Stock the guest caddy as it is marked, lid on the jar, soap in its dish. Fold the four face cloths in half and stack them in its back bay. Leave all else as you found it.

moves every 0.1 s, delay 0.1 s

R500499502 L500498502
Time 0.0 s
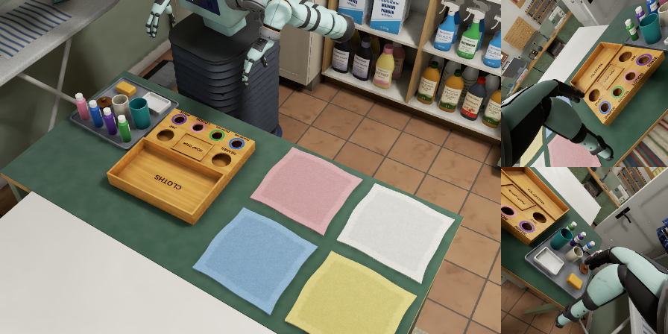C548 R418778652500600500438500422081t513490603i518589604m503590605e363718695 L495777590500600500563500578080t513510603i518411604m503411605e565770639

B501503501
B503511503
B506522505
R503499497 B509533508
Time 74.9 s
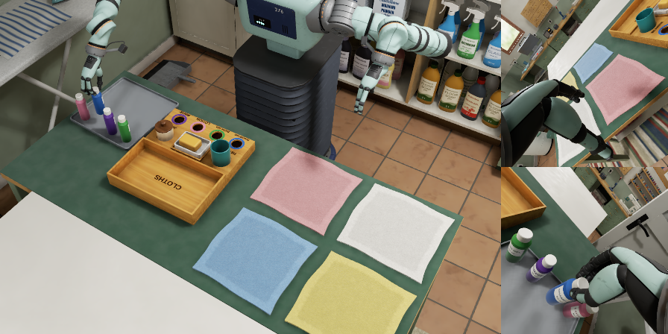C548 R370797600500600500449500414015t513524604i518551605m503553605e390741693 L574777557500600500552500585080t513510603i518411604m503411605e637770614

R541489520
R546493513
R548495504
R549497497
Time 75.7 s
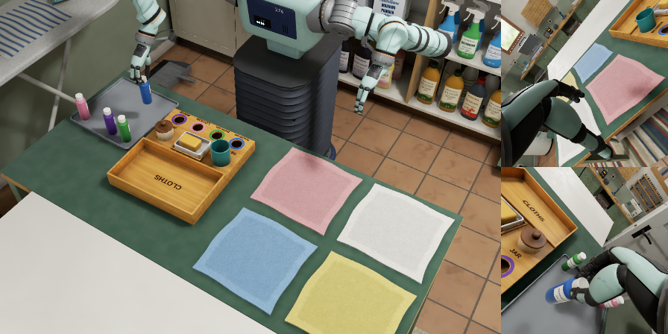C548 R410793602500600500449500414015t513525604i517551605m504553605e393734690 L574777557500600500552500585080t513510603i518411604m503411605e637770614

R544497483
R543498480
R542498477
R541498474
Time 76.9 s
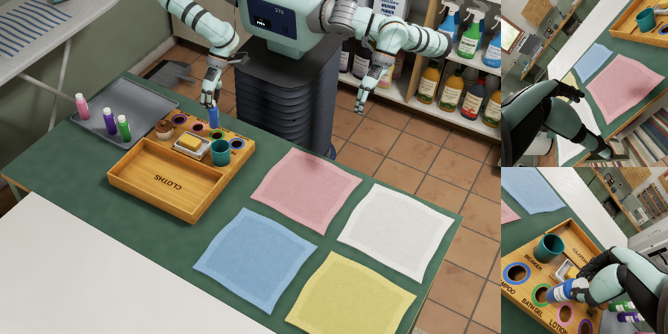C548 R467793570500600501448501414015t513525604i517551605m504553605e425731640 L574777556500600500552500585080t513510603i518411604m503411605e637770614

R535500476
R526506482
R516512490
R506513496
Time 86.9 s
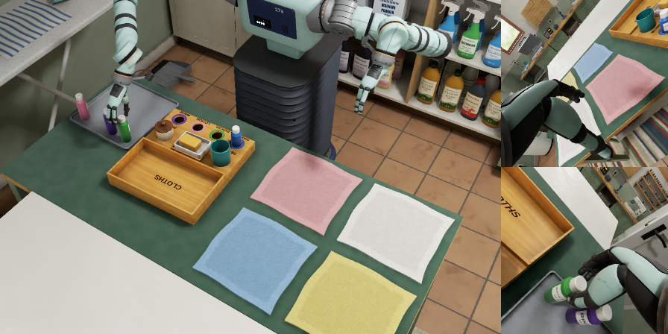C548 R388810576500600500449500414030t513517605i518560606m503559606e395748669 L574777557500600500552500585080t513510603i518411604m503411605e637770614

Rt500504500i500494500m500494500
Rt500504500i500494500m500494500
Rt500505500i500494500m500494500
Rt499500500i500499500m500494500
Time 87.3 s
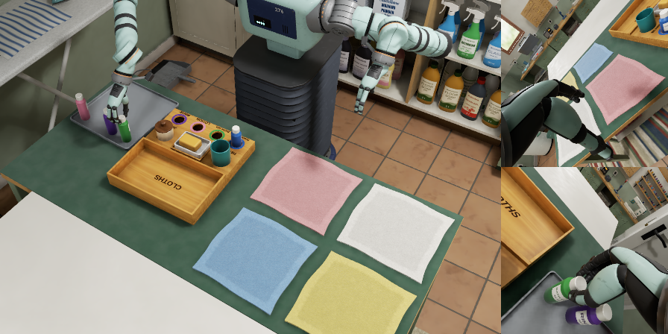C548 R388810576500600500449500414019t513521605i518553606m503552606e395748669 L574777557500600500552500585080t513510603i518411604m503411605e637770614

hold
Rt500508498i499494498m500498498
Rt501514496i499491497m500498498
Rt501513497
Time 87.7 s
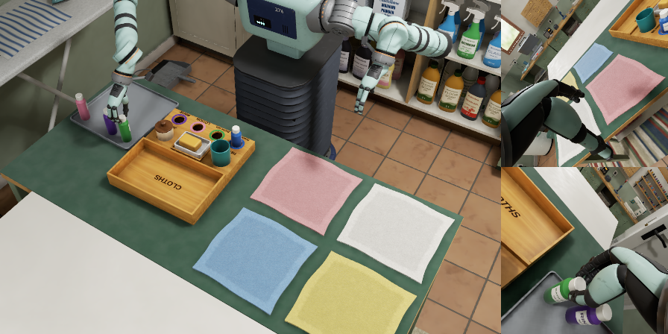C548 R388810576500600500449500414017t512521605i518552606m503549606e395748669 L574777557500600500552500585080t513510603i518411604m503411605e637770614

Rt502513497m501497499
Ri499491497
hold
Rt501513497m500496498
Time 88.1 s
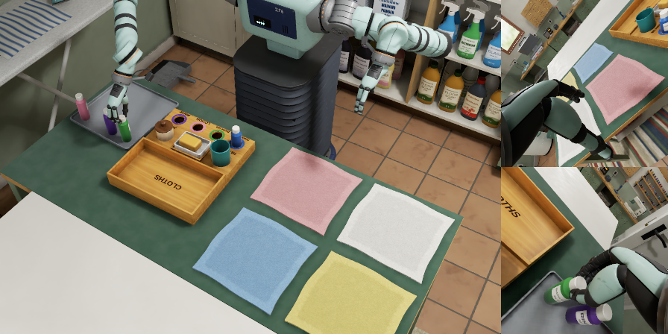C548 R388810576500600500449500414016t513523604i518552605m504550605e395748669 L574777557500600500552500585080t513510603i518411604m503411605e637770614

R500498501i500490497
R501492501t501514496
R501485502
R503478505
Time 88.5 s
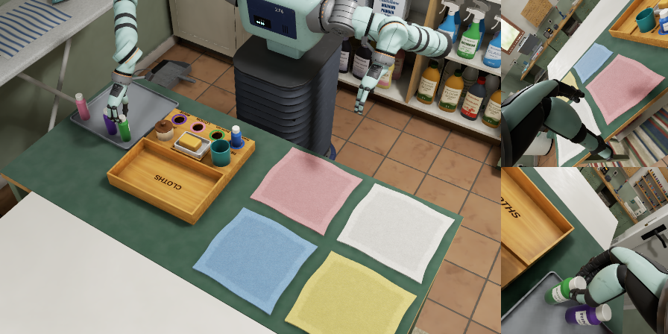C548 R388808576500600500449500414015t513523604i518552606m503549605e395746670 L574777556500600500552500585080t513510603i518411604m503411605e637770614

R506473508t502515495i499489496
R513474516t502517495i499488496m500496498
R521477525
R529483530t502516495
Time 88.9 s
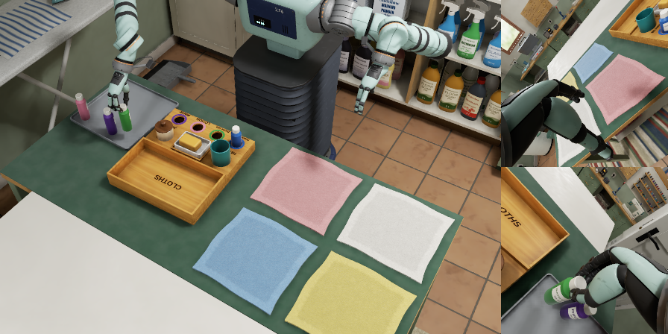C548 R392798581500600500449500414015t513523604i519552606m503549605e394740677 L574777556500600500552500585080t513510603i518411604m503411605e637770614

R535489531
R540493525
R545494517
R548496507
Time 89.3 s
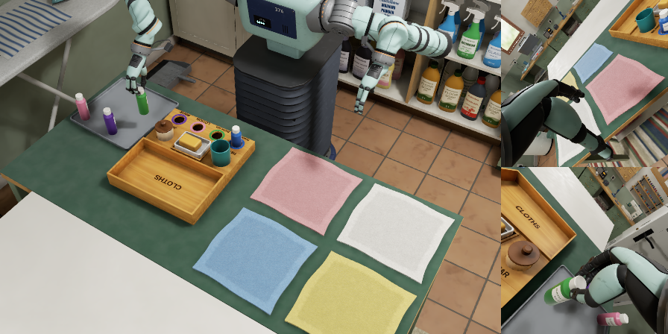C548 R408794594500600499449499414014t513524604i519552606m503549605e394735683 L574777557500600500552500585080t513510603i518411604m503411605e637770614

R549497499
R547497491
R545497484
R543498478
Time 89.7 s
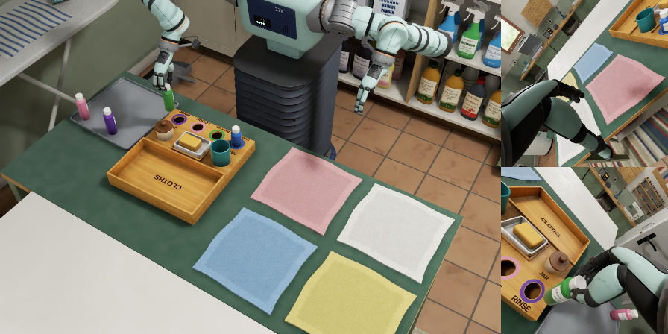C548 R429793592500600500448500414014t513524604i519552606m503549605e399732670 L574777556500600500552500585080t513510603i518411604m503411605e637770614

R541499475i498487495
R540498474
R539498474
R537499474
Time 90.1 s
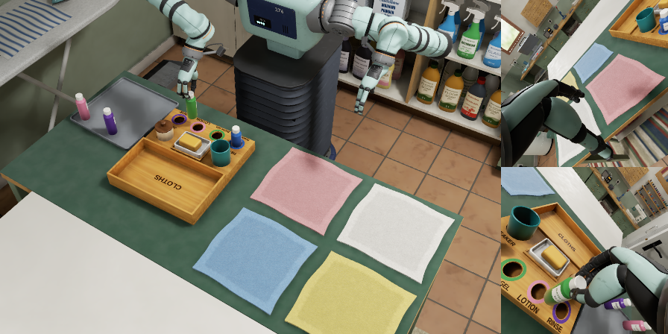C548 R448792581500600501448500414014t513523604i518552606m503549605e411731652 L574777556500600500552500585080t513510603i518411604m503411605e637770614

R535500476
R526506483
R516513490
R507513496
